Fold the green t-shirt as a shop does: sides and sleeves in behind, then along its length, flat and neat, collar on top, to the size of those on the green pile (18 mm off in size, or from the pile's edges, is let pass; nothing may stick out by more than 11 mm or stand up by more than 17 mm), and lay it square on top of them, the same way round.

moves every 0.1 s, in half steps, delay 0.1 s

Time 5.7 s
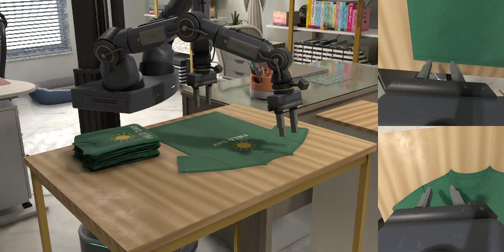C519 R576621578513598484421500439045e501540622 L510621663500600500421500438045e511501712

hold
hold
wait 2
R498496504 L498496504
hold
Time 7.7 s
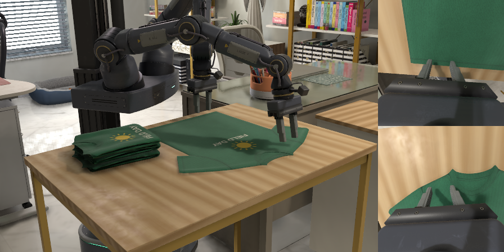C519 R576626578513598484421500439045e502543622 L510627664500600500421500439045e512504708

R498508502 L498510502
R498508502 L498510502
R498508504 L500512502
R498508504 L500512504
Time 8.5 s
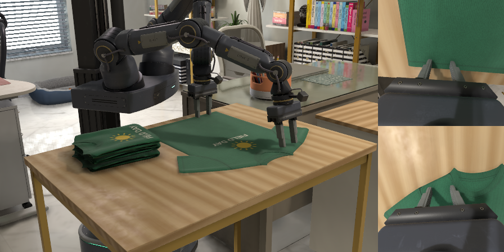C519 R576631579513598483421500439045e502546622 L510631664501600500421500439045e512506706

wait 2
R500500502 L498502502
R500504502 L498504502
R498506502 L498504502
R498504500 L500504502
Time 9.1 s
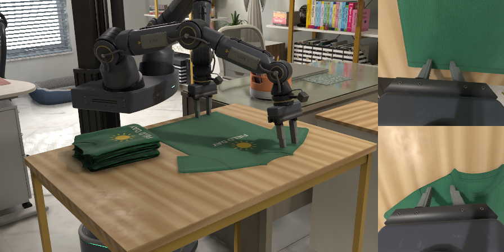C519 R576631579513598483421500439045e502547622 L510632664501600500421500439045e512506705

R498504500 L500504502
R498504500 L500506502
R498506500
hold
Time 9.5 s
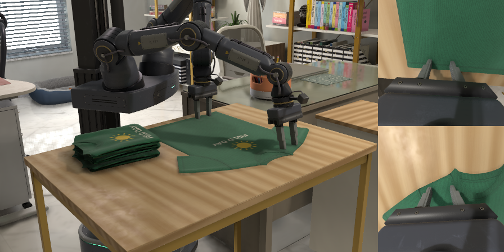C519 R576632578513598483421500439045e503548621 L510632664501600500421500439045e512507705

hold
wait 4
R498506502500500500495 L500504502500500500495
hold
hold
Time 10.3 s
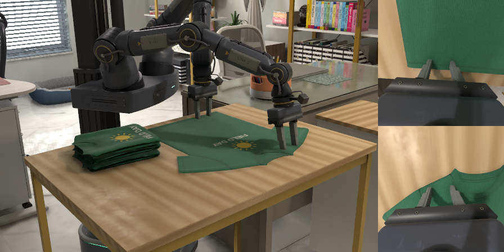C519 R576632578513598483421500439045e503548621 L510632664500600500421500439045e512507705

R498504500
L498504502
hold
R498506502500500500496 L498502502500500500495
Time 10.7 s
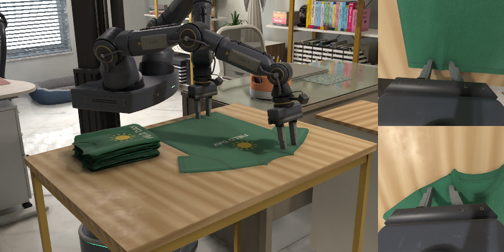C519 R576632578513598484421500439040e503548621 L510632664500600500421500439041e512507705

hold
R496506502500500500497 L498504502
hold
hold
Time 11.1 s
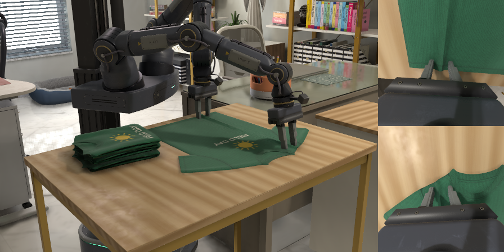C519 R576632578513598484421500439034e503548621 L510632664500600500421500439036e512507705

hold
R496504502500500500497 L500504502500500500496
hold
R498506502
L498504502500500500497
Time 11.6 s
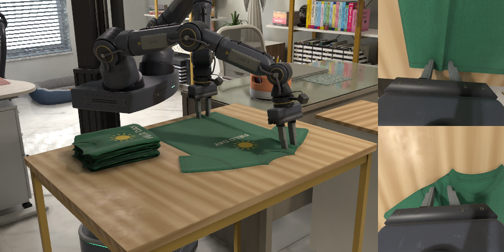C519 R576632578513598483421500439031e503548621 L510632664500600500421500439032e512507705

hold
hold
R496506502500500500496 L498504502500500500497
hold
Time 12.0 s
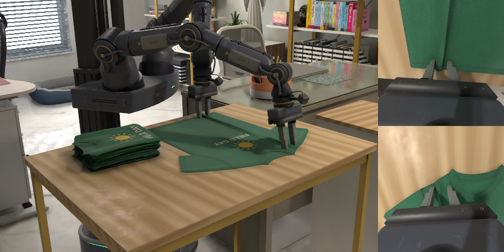C519 R576632578513598483421500439031e503548621 L510632664500600500421500439030e512507705

hold
hold
R498506502500500502497
hold
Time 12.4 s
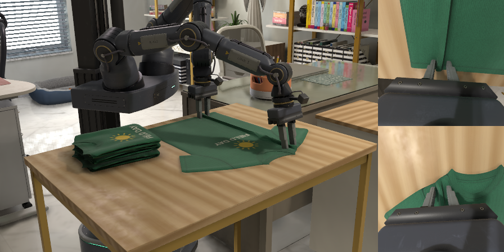C519 R576632578513598483421500439028e503548621 L510632664500600500421500439027e512507705

hold
hold
R496504502500500500497 L498504504500500500496
R496506502
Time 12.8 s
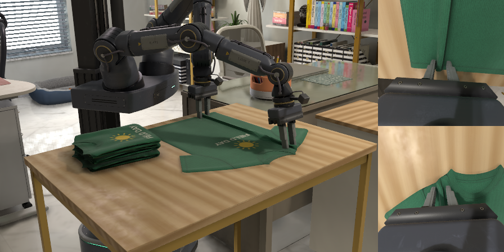C519 R576632578512598483421500439025e503549622 L510632664500600500421500439027e512507705

hold
hold
L498504502500500500497
hold
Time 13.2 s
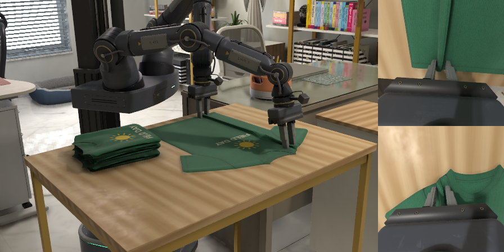C519 R576632578513598483421500439022e503548622 L510632664500600499421500439024e512507705

R496506500500500500496 L498504502500500500497
hold
hold
R496506502500500500497
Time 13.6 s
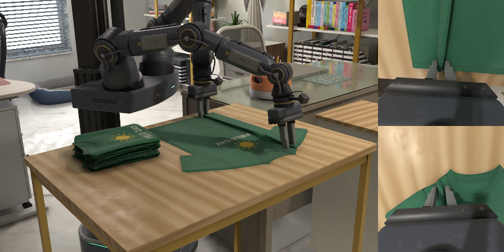C519 R576632578513598483421500439019e503548621 L510632664500600499421500439019e512507705

R498506502500500500495 L500506504500500500495
hold
R496506502500500500497 L498504504
hold
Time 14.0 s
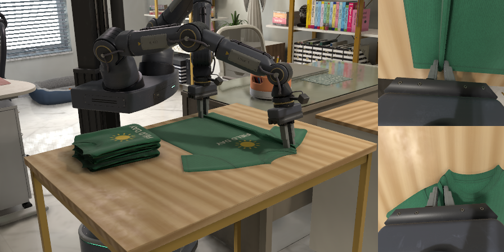C519 R576632578513598483421500439012e503548621 L510632664500600499421500439014e512507705

R496506502500500500497 L498504504502500500496
hold
L498504502500500500497
hold
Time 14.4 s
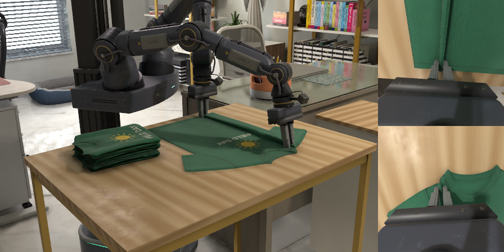C519 R576632578513598483421500439009e503548621 L510632664500600500421500439011e512507705

R498506502500500502497 L500504504500500500497
hold
hold
hold
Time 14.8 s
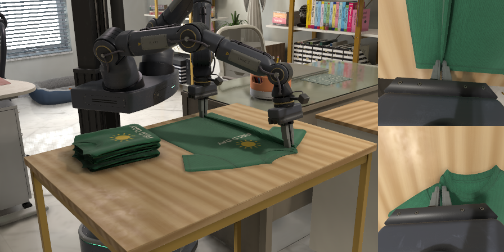C519 R576632578513598483421500439005e503549621 L510632664500600499421500439004e512507705

hold
R496506502500500500490 L498506502500500500490
hold
L498504504
hold
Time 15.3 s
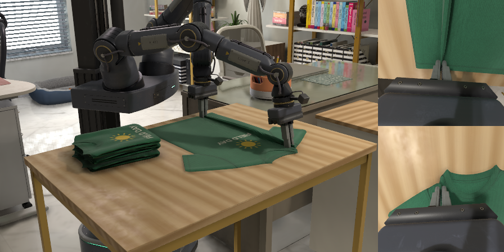C519 R576632578513598483421500438004e503549621 L510632664500600499421500439004e512507705

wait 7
R498502502 L500500504
R498498502 L500496504502500500500
R498492504500500498500 L500490504
R498484504 L498482504
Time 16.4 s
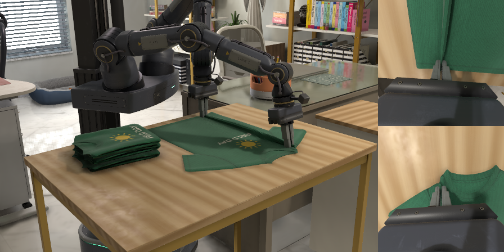C519 R576632578513598484421500439004e503548622 L510632664500600500421500439004e512506706

R500474506 L498476506500500498500
R500470506500500498500 L500472506502500498500
R500466508 L502468508
R500464508500502496500 L502464508
